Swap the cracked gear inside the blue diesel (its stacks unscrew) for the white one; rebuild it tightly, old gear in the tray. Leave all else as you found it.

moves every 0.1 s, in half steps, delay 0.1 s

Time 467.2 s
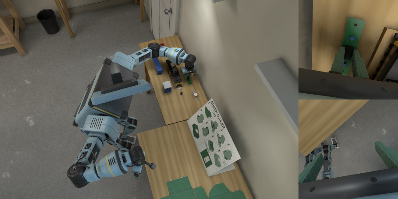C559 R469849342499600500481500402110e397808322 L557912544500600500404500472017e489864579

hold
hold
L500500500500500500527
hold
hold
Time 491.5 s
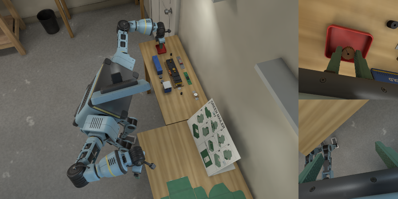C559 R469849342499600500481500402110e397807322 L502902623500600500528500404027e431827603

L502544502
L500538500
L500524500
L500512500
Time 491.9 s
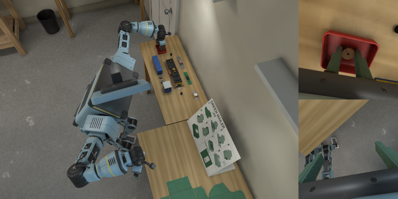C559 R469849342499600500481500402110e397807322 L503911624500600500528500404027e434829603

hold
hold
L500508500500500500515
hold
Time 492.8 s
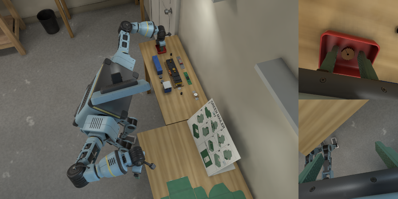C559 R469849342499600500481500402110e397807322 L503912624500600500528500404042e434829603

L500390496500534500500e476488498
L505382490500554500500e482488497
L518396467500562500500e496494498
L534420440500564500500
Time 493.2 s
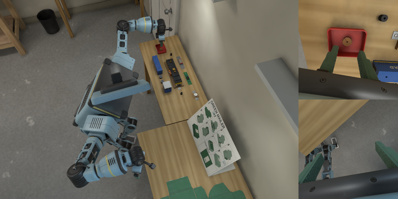C559 R469848342499600500481500402110e397807322 L503891623500600500505500400042e430827602

L550450413500566500500
L559476396500564500500
L563498388500564502500
L565508386500564502500
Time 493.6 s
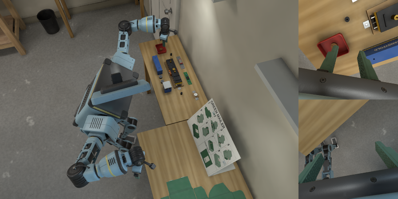C559 R469849342499600500481500402110e397807322 L513879606500600500459500409042e436829603

L565512388500564500500
L563512386500564498500
L563512388500564500500
L565514388500560500500
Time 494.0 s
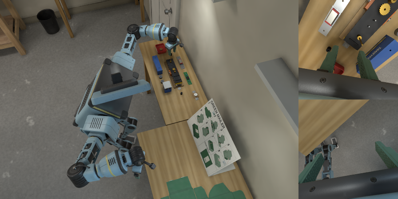C559 R469849342499600500481500402110e397807322 L526881581500600500421500439042e453839602

L565514386500546500500e603548457
L563512388500530500500e601542447
L563510388500516498500e598542437
L563514388e590530434
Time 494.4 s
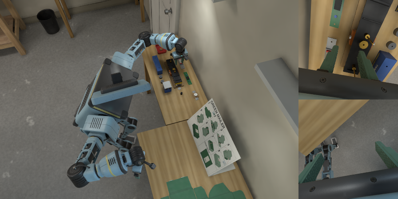C559 R469849342499600500481500402110e397807322 L540884557500600501405500470042e475850592

L563514388e584504432
L563514388e581492427
L563514388e577500417
L561520390e572504409
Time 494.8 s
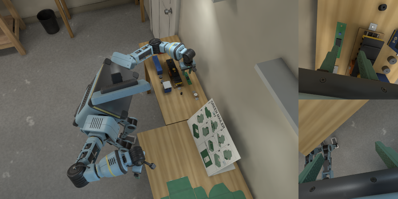C559 R469849342499600500481500402110e397807322 L553887533500600500404500472042e494853577

L561534392
L556552400
L543574423
L529588448
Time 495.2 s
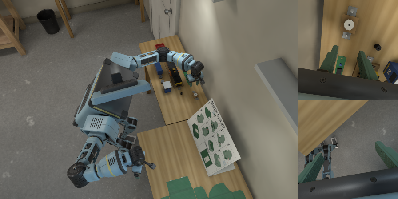C559 R469849342499600500481500402110e397807322 L566894510500600501404500472042e508855557

L514564475
hold
hold
hold
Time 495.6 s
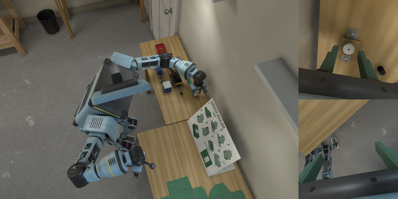C559 R469849342499600500481500402110e397807322 L570906502500600501404500472042e510860549

hold
hold
L500522500
L500542500
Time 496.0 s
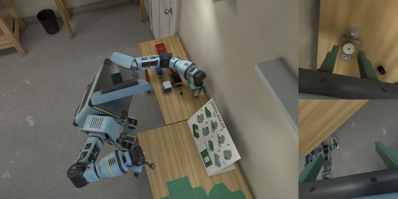C559 R469849342499600500481500402110e397808322 L570906502501600500404501472042e510860550

L500534500500500502500
hold
hold
hold
L500500500500500500460
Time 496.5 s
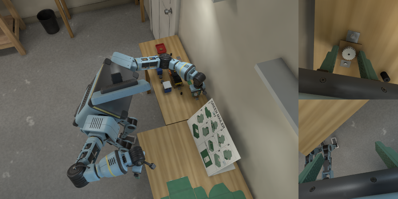C559 R469849342499600500481500402110e397808322 L570912502500600500404500472042e509863549

L500500500500500500460
L500500500500500500460
hold
L500496500
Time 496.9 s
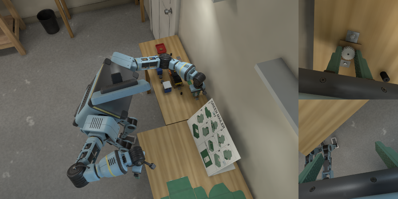C559 R469849342499600500481500402110e397808322 L569912502500600500404500472027e509863549

L500474500
L496446502
L489422511
L479414523e494462530
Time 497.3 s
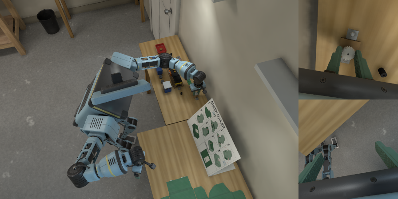C559 R469849342499600500481500402110e397808322 L569906502500600500404500472027e510860550

L465424548e481468553
L451442575500500500500e463468581
L438464590e448470596
L434474595e436476596
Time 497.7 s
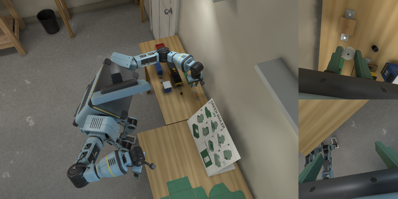C559 R469849342499600500481500402110e397808322 L562890512501600500404501472027e506853561

L432480597
L434480597
L432482597
L432480597
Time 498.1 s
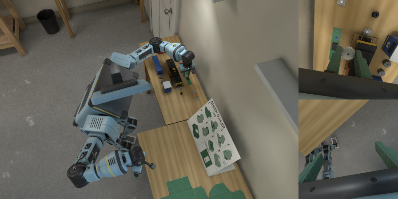C559 R469849342499600500481500402110e397808322 L548885533501600500404501472027e491849581

L432478597
L434480597
L438492590
L443510582
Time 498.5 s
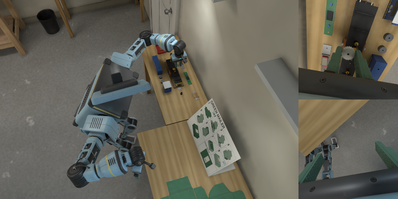C559 R469849342499600500481500402110e397808322 L534880554501600500404501472027e472845595

L458538561
L476562536
L489566515
L498554504
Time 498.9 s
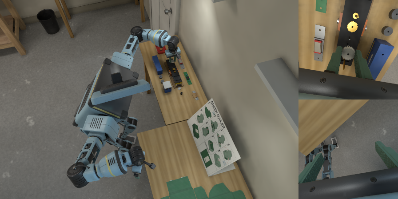C559 R469849342499600500481500402110e397808322 L525887567500600500404500472027e456841601

L500532500
hold
hold
hold
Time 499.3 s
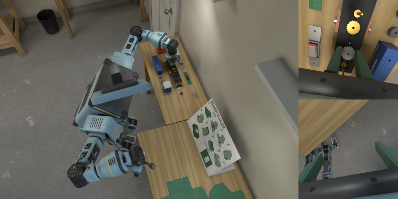C559 R469849342499600500481500402110e397808322 L524895567500600500404500472027e455841601

L502502502
L502506502
L502512500
L502516500
L500512500
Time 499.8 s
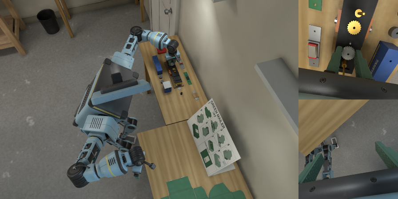C559 R469849342499600500481500402110e397808322 L525896568500600500404500472027e455841601

hold
hold
L500508500
L500516502
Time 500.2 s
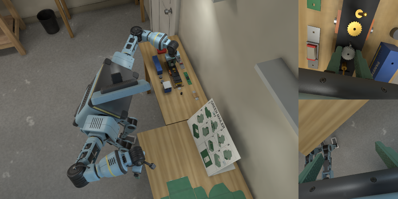C559 R469849342499600500481500402110e397808322 L525898568500600500404500472027e455842601

L500514502
hold
hold
L500502500500500500513
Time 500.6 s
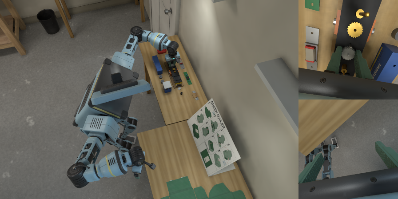C559 R469849342499600500481500402110e397808322 L525900568500600500404500472027e455842601

hold
hold
hold
L500482500
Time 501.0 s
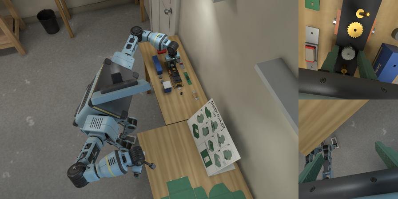C559 R469849342499600500481500402110e397808322 L525900568500600500404500472040e455842601

L500450496
L507434480
L513446455
L518480445
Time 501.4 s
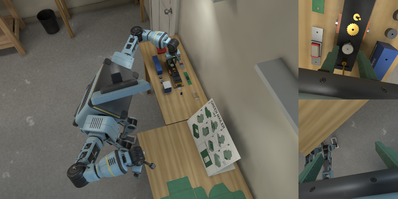C559 R469849342499600500481500402110e397808322 L526890565500600500404500472040e457842601

L517520451
L510546467
L503552486
L500540498
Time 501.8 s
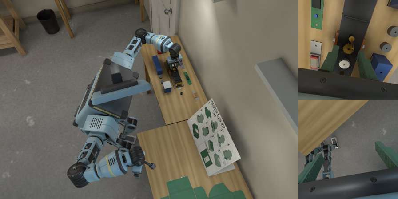C559 R469849342499600500481500402110e397808322 L528895556500600500404500472040e464845598

L500518500
hold
hold
L500500500500500500460
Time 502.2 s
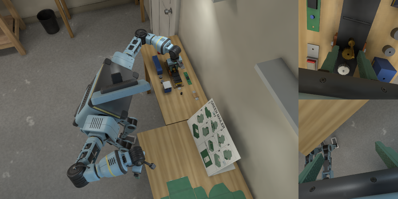C559 R469849342499600500481500402110e397808322 L528898556500600500404500472040e464846598

hold
hold
hold
L500488500
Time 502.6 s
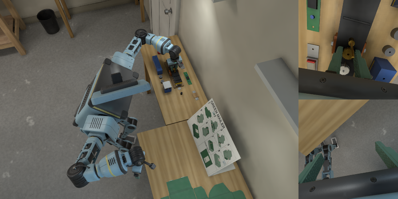C559 R469849342499600500481500402110e397808322 L528898556500600500404500472024e464846598

L500468500
L500448502
L498440506
L495456514500498500500
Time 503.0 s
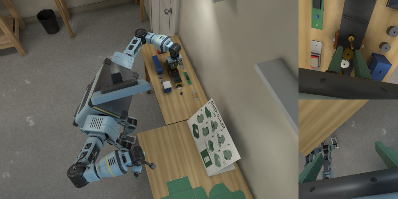C559 R469849342499600500481500402110e397808322 L528891556500600500404500472024e464845598

L492490525
L492518531
L492532527
L495528518
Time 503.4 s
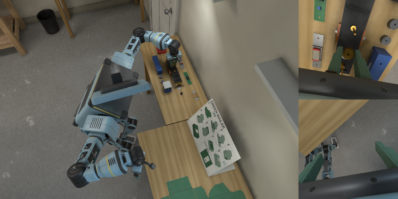C559 R469849342499600500481500402110e397808322 L527890561500600500404500471024e461843599

L499514508
hold
hold
L498502500
L498506498
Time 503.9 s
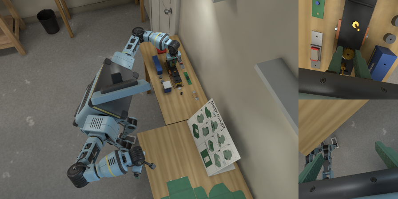C559 R469849342499600500481500402110e397808322 L526892563500600500404500471024e459843600

L500512498
L502516498
L500512500
hold
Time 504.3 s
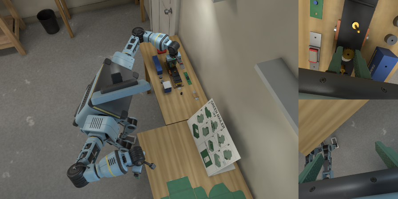C559 R469849342499600500481500402110e397808322 L526895563500600500404500471024e459843600

hold
L500500500
L500502500
L500516500
L500528500
L500522500
